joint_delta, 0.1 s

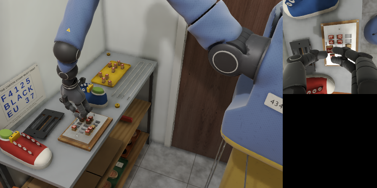R joints -11 132 -40 122 -38 8 18, 356 -766 926, -13 -16 -98, -14 98 -14, 9, tips 0 -17 159, 15 16 161, -15 14 160. Torso joints 688. Base. Camera 856 -39 1670, -64 -47 -60, -61 80 2

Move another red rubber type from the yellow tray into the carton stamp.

R485479509495500479503497t500501500i500497499m500500500 B500500500
